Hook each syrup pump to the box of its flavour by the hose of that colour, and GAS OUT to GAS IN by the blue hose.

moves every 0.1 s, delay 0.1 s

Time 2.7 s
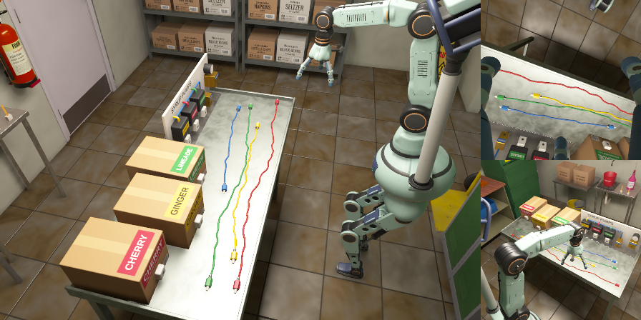C543 R585698593500600500462500408142t500418647i571541647m429541647e659620552

hold
B503500500
B511498500
B522496500
B534495500
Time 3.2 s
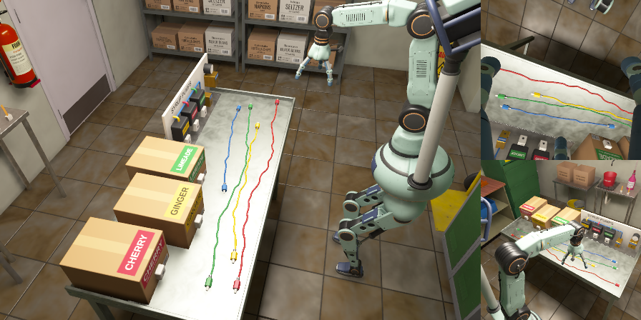C543 R582697595500600500462500408142t500418647i571541647m429541647e655620554

B543494500
B552493500
B558491500
B563490499
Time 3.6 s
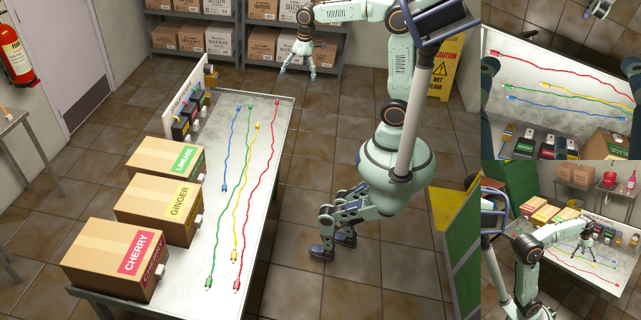C543 R562698606500600500462500408142t500418647i571541647m429541647e637620565

B565490499
B565491500
B564491500
B560491500
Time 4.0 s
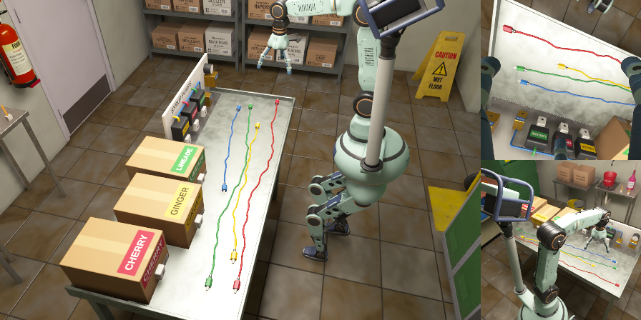C543 R537698622500600500462500408142t500418647i571541647m429541647e612620580

B555492500
B549493500
B541494500
B531495500
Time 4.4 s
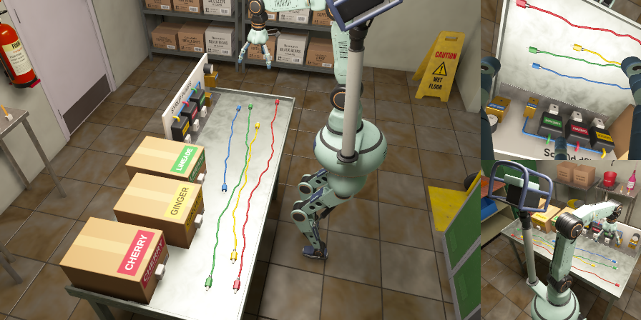C543 R518698633501600500462500408142t500418647i571541647m429541647e593620591

B520497500
B508499500
hold
hold
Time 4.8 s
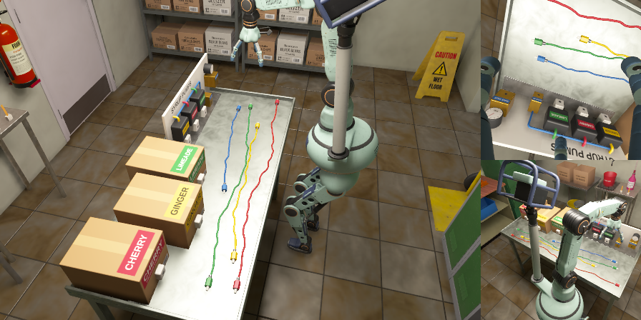C543 R514698636500600500462500408142t500418647i571541647m429541647e588620594

hold
hold
hold
hold
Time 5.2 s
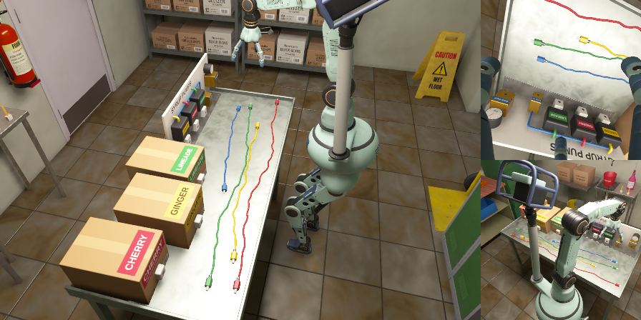C543 R514698636500600500462500408142t500418647i571541647m429541647e588620594

hold
R500508502500505500500t500509500i492495500m508495500
R500518504500510501500t500512500i490494500m510494500
R500527506501514502500t500511500i491495500m509495500
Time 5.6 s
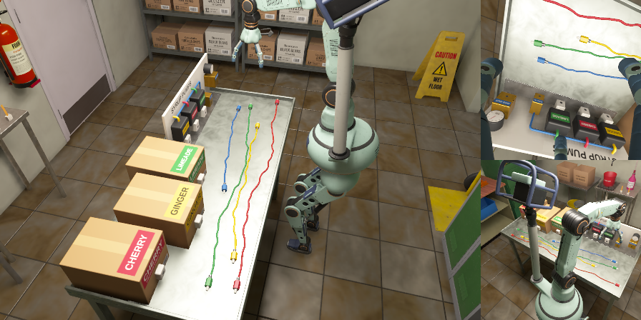C543 R514702636500600500455500411131t500426647i564536647m436536647e587620594

R501533507501517502500t500508499i491495499m509495499
R501539509501519501500t500506500i491495500m509495500
R501541509501519501500t500505500i491495500m509495500
R501542509501518502500t500506500i490494500m510494500
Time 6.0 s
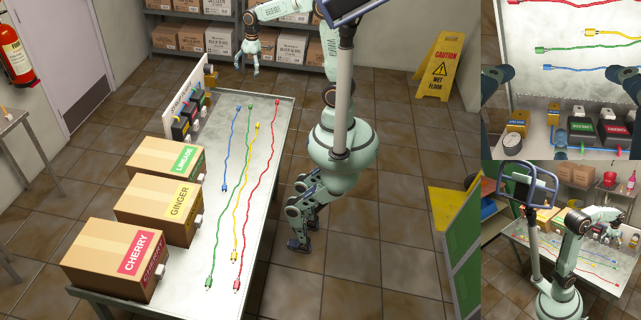C543 R514718640498600502432500426108t500436647i553530647m447530647e583622597

R501541510501518502500t500507500i490494500m510494500
R501542510501518502500t500508500i490494500m510494500
R501543509501519502500t500508500i490494500m510494500
R501543509501519502500t500508500i490494500m510494500
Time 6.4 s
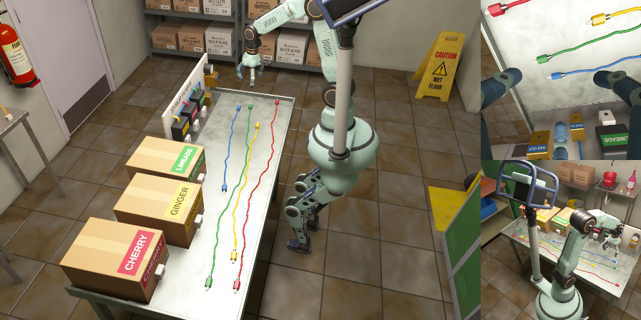C543 R515737644496600504415499448083t500445647i541523647m459523647e576625602

R501542509502518502500t500508500i489494500m511494500
R501542509502518502500t500509500i489494500m511494500
R501542509501518502500t500512500i489494500m511494500
R501542509501518502500t500512500i494496500m506496500
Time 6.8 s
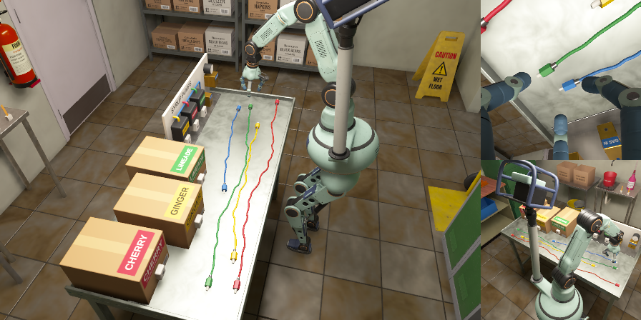C543 R515755648495600507404497473056t500457647i528516647m472516647e567631609

R500542509501519502500t500512500i495497500m505497500
R500537507501519502500t500513500i496498500m504498500
R501533505501518502500t500503499i494497498m506497498
R501525503501514501500t500512495i483490492m517490492
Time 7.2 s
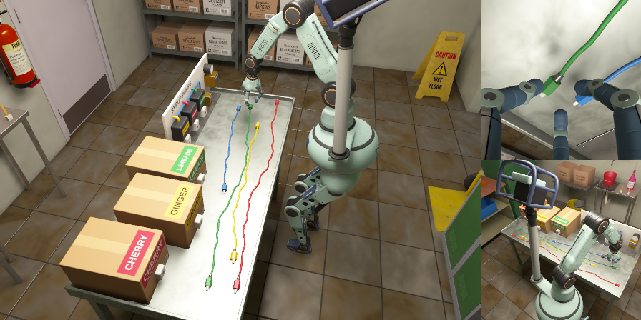C543 R515772651495599509400495501037t500471647i522513647m478513647e558639616

R501518502501510501500t500504499i496497499m504497499
R500509500501506501500t500511497i491495496m509495496
Rt500498503i509505504m491505504
hold
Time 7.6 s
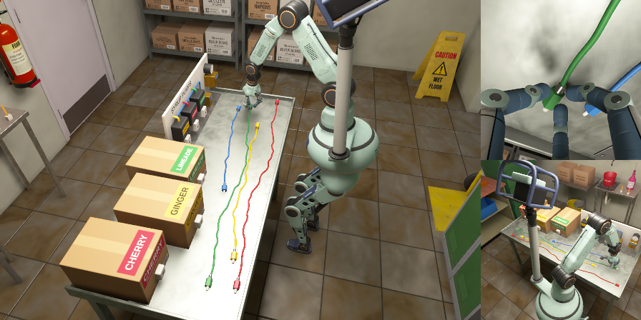C543 R515777652495599511401494511019t500479644i513508643m487508643e556641617

hold
R499500500500498500500
R497502499500496499500
R496503498500495499500
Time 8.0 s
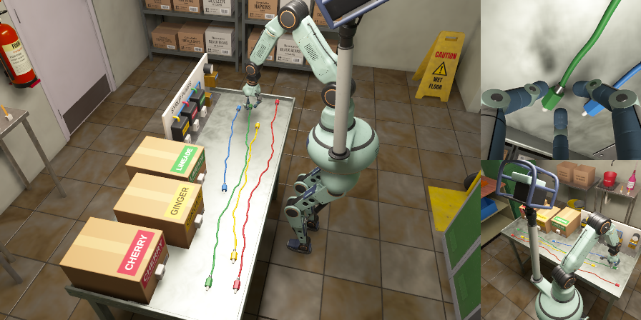C543 R515777652495599511401494509034t500475647i522512647m478512647e555642617

R495503498500495499500
R496503498500496500500
R498504499500498500500
R500505500
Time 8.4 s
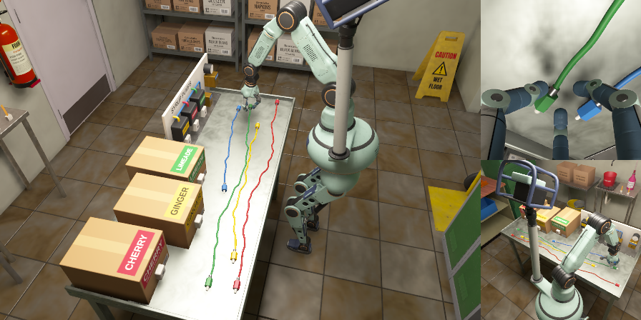C543 R513779651495599511400495503034t500475647i522512647m478512647e554643617

R500506500
R500506500
R500504500
R500503500
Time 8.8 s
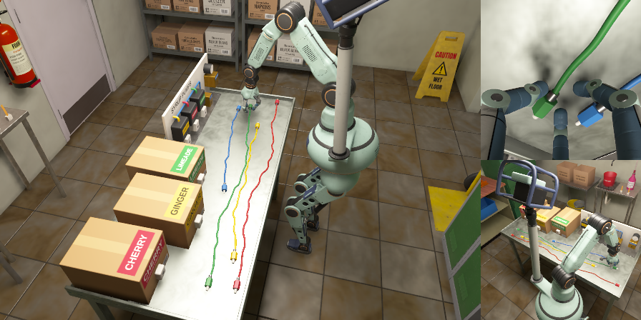C543 R513781651495599511400495503034t500475647i522512647m478512647e552644618

R500503500
R500503500
R500503500
R500503500
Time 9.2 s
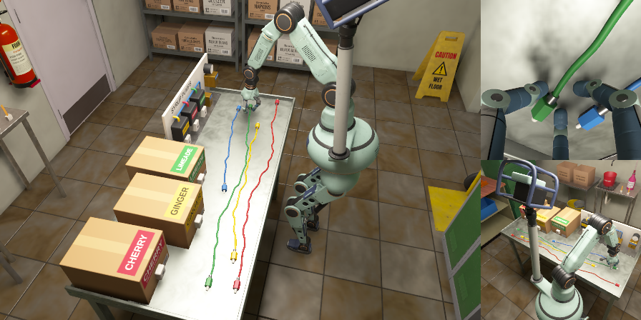C543 R513782651495599511400495503034t500475647i522512647m478512647e552645619

R500503500
R500500500
hold
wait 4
R506499498500502500500
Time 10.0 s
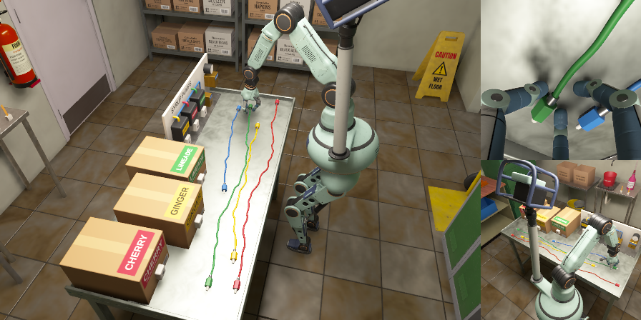C543 R513782651495599511400495503034t500475647i522512647m478512647e552645619

R512498495500505500500
R518498492500507500500
R523499490500508500500
R526500489500509500500
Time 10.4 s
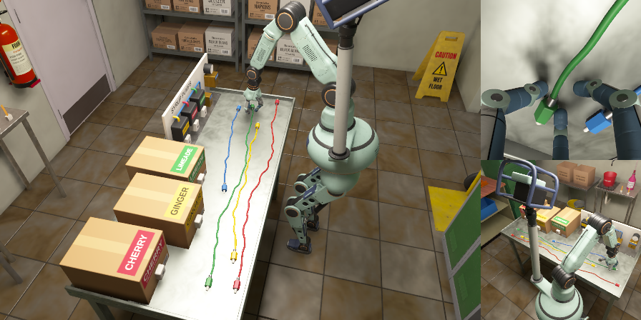C543 R519782648496599511401495511035t500475647i522512647m478512647e555642617

R527500488500509500500
R528500488500509500500
R528500488500509499500
R526500489500509499500
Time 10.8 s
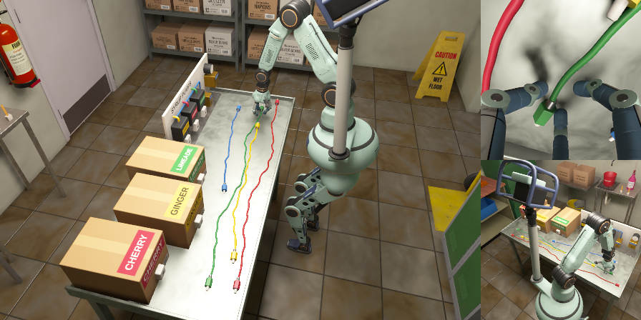C543 R531781643497599512403495524035t500475647i522512647m478512647e559638615

R522500490500509500500
R516500493500507500500
R511499495500505499500
R506496497
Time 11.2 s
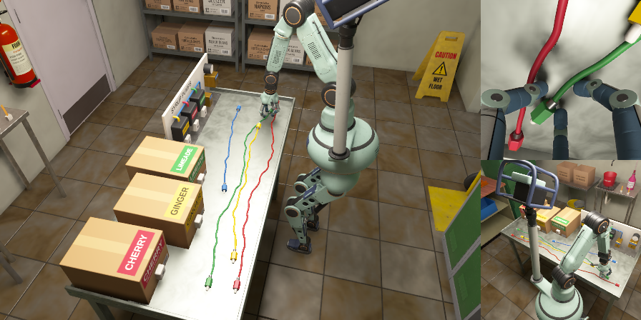C543 R540781639499599512407495535035t500475647i522512647m478512647e561636614

R502492499
R500486500500500500500
R500482500
R500487500
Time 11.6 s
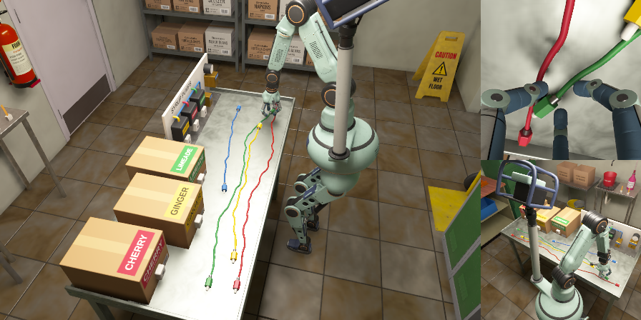C543 R541777639499599512407495537035t500475647i522512647m478512647e565633611

hold
hold
hold
R500490500500499500500
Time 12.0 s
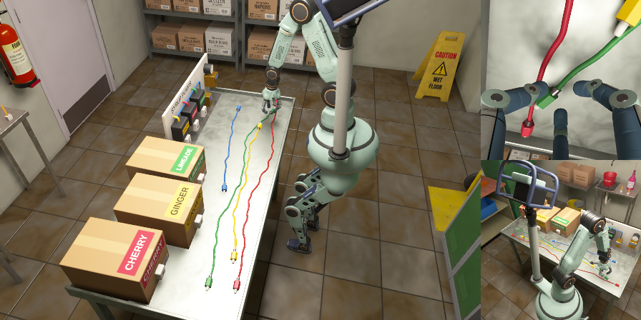C543 R541775639500599512407495537035t500475647i522512647m478512647e566632611

R498479500500498500500
R489473502500497500500
R477473505500496500500
R464481507500495500500
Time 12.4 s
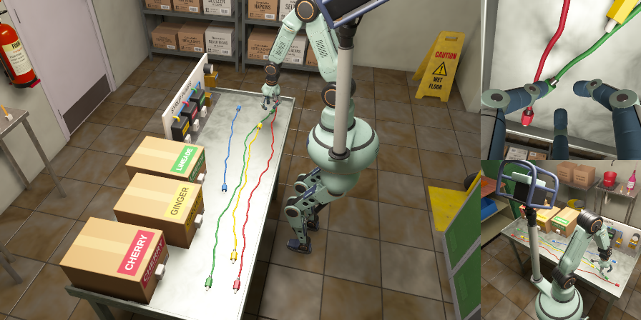C543 R538765639499599512406495533035t500475647i522512647m478512647e572627606

R454490509500495500500
R449497510500495500500
R449501510500496501500
R450505510500496501500
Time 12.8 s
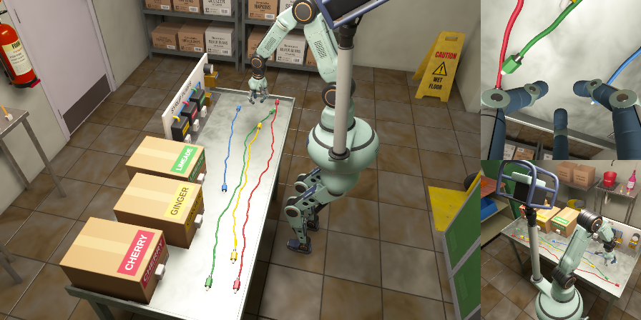C543 R518762644498599512404495526035t500475647i522512647m478512647e563633608

R453511509500495501500
R465521507500495501500
R479528504500496501500
R491526502500497501500
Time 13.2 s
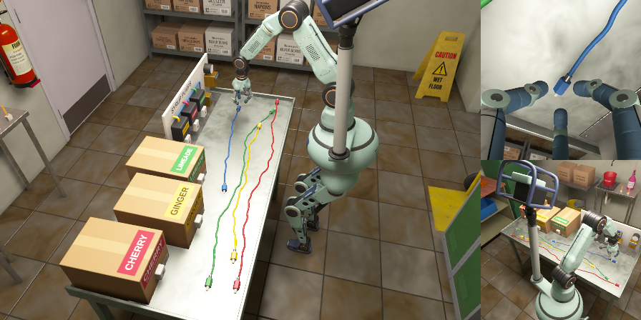C543 R500768647497599512402495520035t500475647i522512647m478512647e551643613

R498519501500497501500
R501510500
R501504500
hold
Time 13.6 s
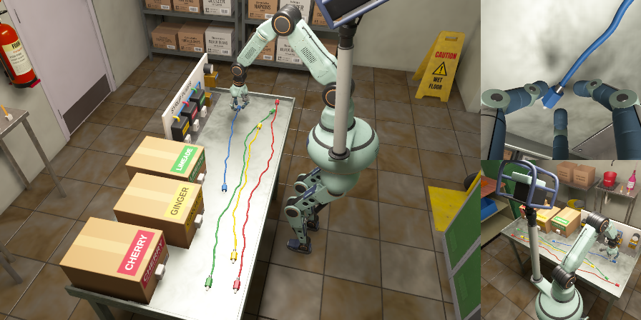C543 R499775647496599511402495517035t500475647i522512647m478512647e549646614

hold
R495506501500499500500
R491512502501498499500
R493515502501498499500
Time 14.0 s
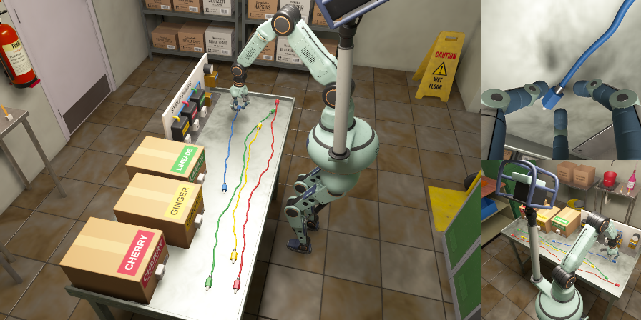C543 R497777648496599511401495516035t500475647i522512647m478512647e547648615

R498513501500499500500
R500509500
R500506500
R500503500
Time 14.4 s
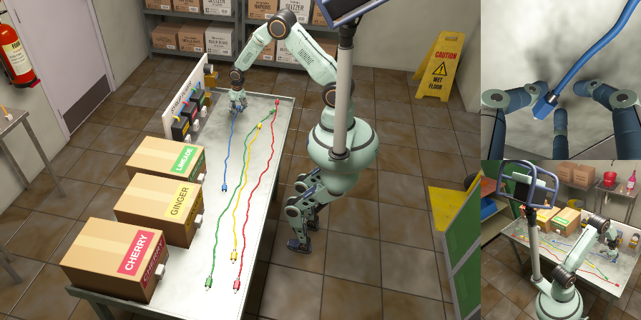C543 R496782648497599512401495514035t500475647i522512647m478512647e544651616

hold
Rt500506500i496498500m505498500
hold
Rt500506500i496498500m505497500
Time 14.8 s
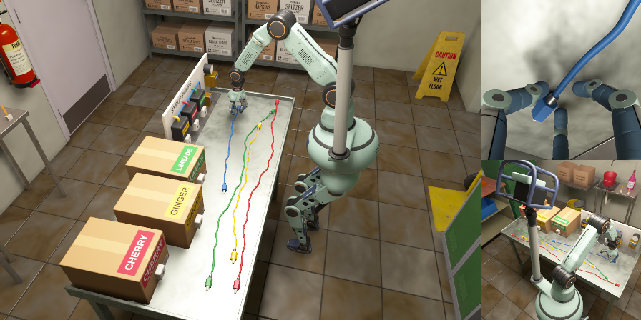C543 R496782648497599512401495514028t500479647i519511647m481511647e544651616

Rt500506500i496498500m505497500
Rt500503500i496498500m501499500
Rt500500499i496498500
Ri496498500
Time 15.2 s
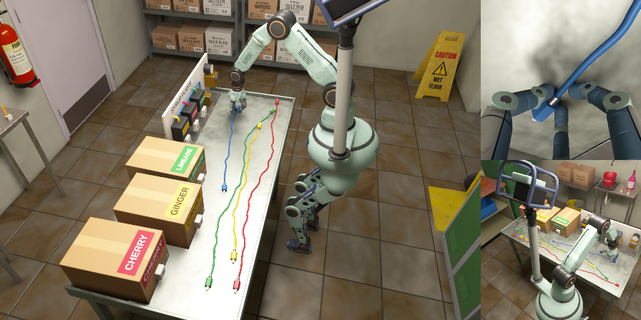C543 R496782648497599512401495514022t500482647i515509647m482511648e544651616

Ri496497500
Ri496497500
Ri495497500
Ri495497500
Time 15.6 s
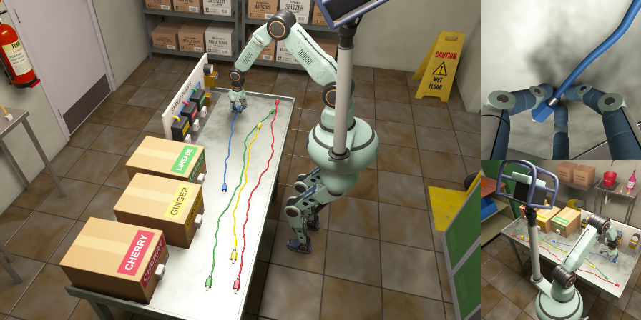C543 R496782648497599512401495514019t500481646i511506647m482511647e544651616

Ri495497499
Ri495497499
Rt500501500i494497499
Rt500501500i495497499
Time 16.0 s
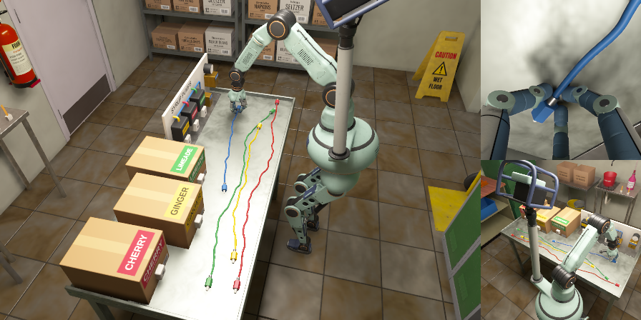C543 R496782648497599512401495514017t500480647i508505647m482510647e544651616

Ri494496499
Ri494496499
Ri495497499m502499499
Rt500513495i485491489m516491492
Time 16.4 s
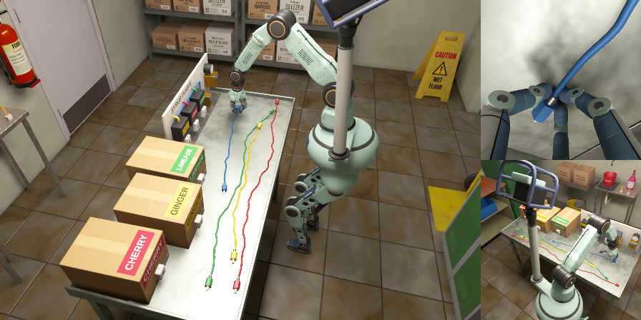C543 R496782648497599512401495514015t500479647i504503648m483510647e544651616

Rt500524487i473483475m529483480
Rt500531481i466479463m535480471
Rt500527483i469480468m525485479
Rt500521488i475483477m518490487
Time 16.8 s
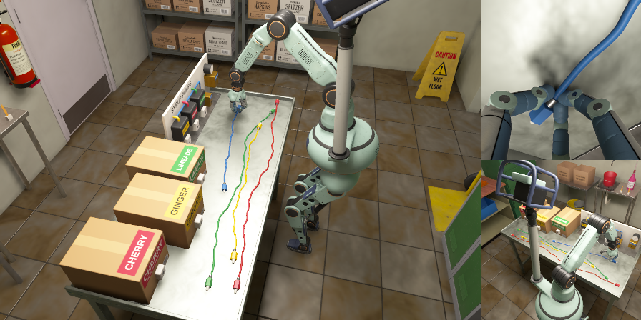C543 R496782648497599512401495514003t500483646i502503646m493504642e544651616

Rt500521489i475484478
hold
hold
R500496500
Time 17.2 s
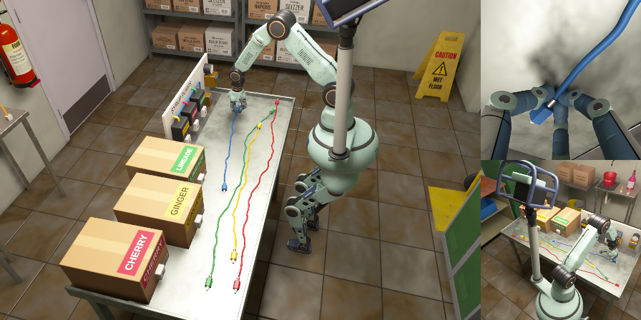C543 R496782648497599512401495514004t500483646i502503646m492504642e544651616

R500491500500499500500
R500487500500495500500
R500484500500491500500
R500481501500486500500
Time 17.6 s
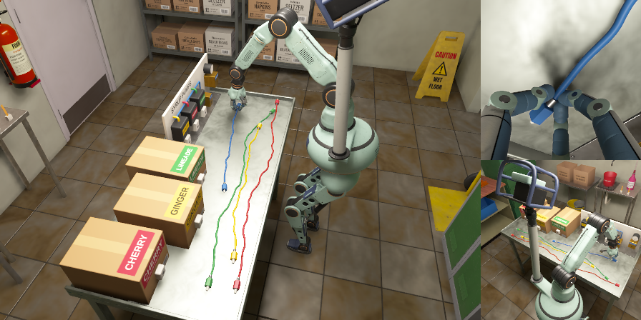C543 R496777648496599511400495507004t500483646i502503646m492504642e547648615

R500479502499482500500
R501480503499481499500
R501480505500481500500
R501481508500481500500
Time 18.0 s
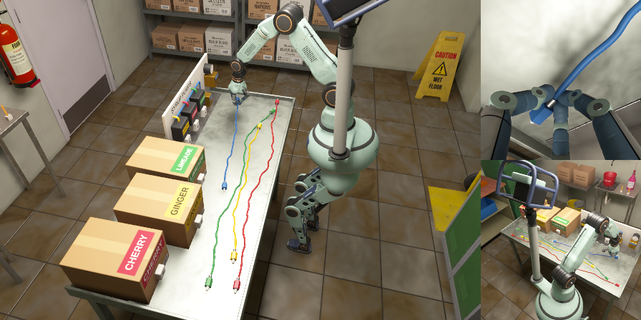C543 R496768649493599509402495479004t500483646i502503646m492504642e552643614

R502483511499481500500
R502484514499481500500
R503486516500481499500
R503489517500481499500
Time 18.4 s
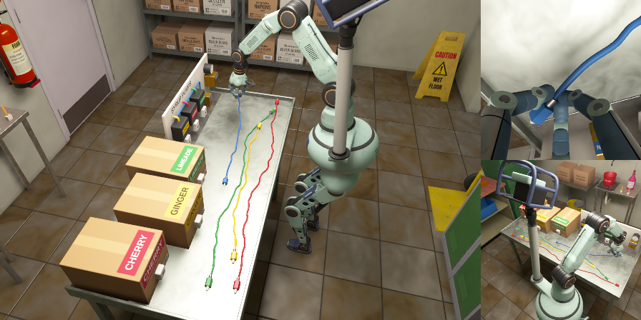C543 R497761655491599506412495453004t500483646i502503646m492504642e556640615

R503490518499481500500
R503491519499481500500
R503491519500481500500
R502493519500481500500
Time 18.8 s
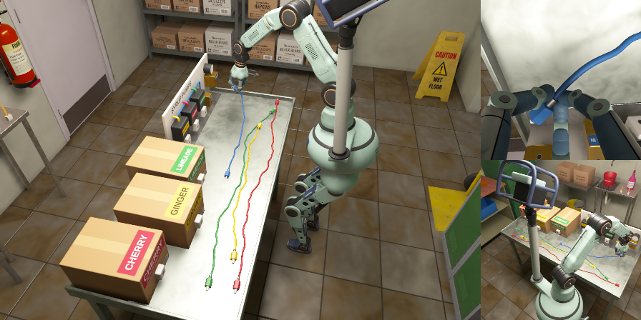C543 R499757663490599502429495430004t500483646i502503646m492504642e558641619

R500493520500481500500
R496495520500481500500
R493496518500481500500
R488500515500481500500
